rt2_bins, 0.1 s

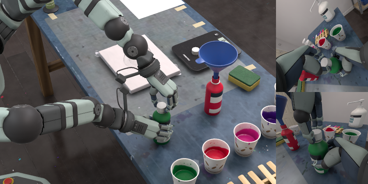R 631 133 73, 35 74 -58, 90 -43 0, 45, tips 13 8 105, 18 64 105, 4 66 104, -11 65 102. L 633 134 145, 1 0 -100, -96 29 -1, 22, tips 13 -16 104, 18 -52 105, 3 -49 105, -10 -46 102. Camera 849 -787 1104, -22 69 -69, 96 27 -3

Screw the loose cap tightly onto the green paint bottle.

0 128 128 128 128 128 128 161 128 128 128 128 128 128 128 128 128 128 128 128 128 128 128 128 128 111 239 128 125 126 128 130 127 128 129 128 128 128 128
